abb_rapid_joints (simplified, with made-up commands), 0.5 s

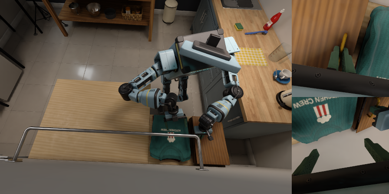R joints 92 72 -51 135 64 -80 -108, 486 -299 240, 66 10 -74, 13 96 24, 110. L joints 107 -11 -84 60 58 -85 54, 591 -117 110, 39 0 -92, -26 -96 -11, 9. Torso joints 421. Base. Camera 609 -578 1131, -39 14 -91, 27 96 4
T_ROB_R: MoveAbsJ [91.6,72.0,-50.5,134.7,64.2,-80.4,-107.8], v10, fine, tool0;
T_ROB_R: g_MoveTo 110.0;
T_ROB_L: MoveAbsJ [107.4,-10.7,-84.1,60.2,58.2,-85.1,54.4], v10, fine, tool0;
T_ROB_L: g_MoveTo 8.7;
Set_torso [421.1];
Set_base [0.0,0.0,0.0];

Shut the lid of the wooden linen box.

T_ROB_R: MoveAbsJ [91.6,72.1,-50.5,134.7,64.2,-80.3,-107.8], v10, fine, tool0;
T_ROB_L: MoveAbsJ [106.8,-12.5,-85.5,58.2,56.8,-85.3,55.6], v30, fine, tool0;
T_ROB_L: g_MoveTo 6.0;
Set_base [-0.1,0.0,0.0];
